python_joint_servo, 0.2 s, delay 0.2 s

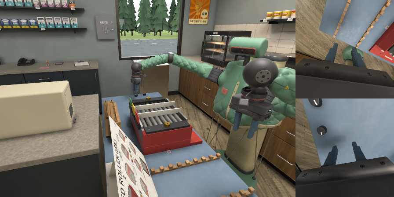R joints 114 65 -112 103 -82 84 19, 760 -460 97, 6 2 -100, -28 96 0, 44. L joints 114 81 -87 113 105 -113 -130, 582 535 282, 0 0 -100, 24 -97 0, 42. Torso joints 488. Base. Camera 1038 898 613, -26 -88 -40, -96 28 0
right.servo_j([1.983, 1.142, -1.960, 1.790, -1.432, 1.458, 0.328])
right.gripper.move(0.044)
left.servo_j([1.989, 1.410, -1.510, 1.974, 1.832, -1.969, -2.277])
left.gripper.move(0.042)
torso.move(0.488)
base.move(0.000, 0.000, 0.000)

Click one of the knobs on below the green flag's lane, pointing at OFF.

right.servo_j([1.978, 1.249, -2.016, 1.786, -1.497, 1.417, 0.459])
left.servo_j([1.989, 1.408, -1.510, 1.972, 1.832, -1.970, -2.277])
torso.move(0.487)
